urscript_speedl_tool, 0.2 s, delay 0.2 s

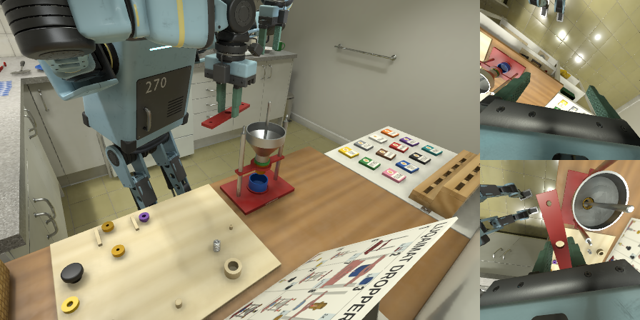R -14 236 570, -1 100 0, 86 1 -52, 30. L 106 139 889, 0 100 0, 49 0 87, 110. Base. Camera 488, 4 56 83, 100 -6 0

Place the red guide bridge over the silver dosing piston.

speedl(in_tool([0.095, 0.139, -0.110, 0.00, -0.04, 0.61]), a=5) # right
rq_move(207) # right
speedl(in_tool([0.000, 0.000, 0.000, 0.00, 0.00, 0.00]), a=5) # left
rq_move(0) # left
set_base([0.000, 0.000, 0.00])
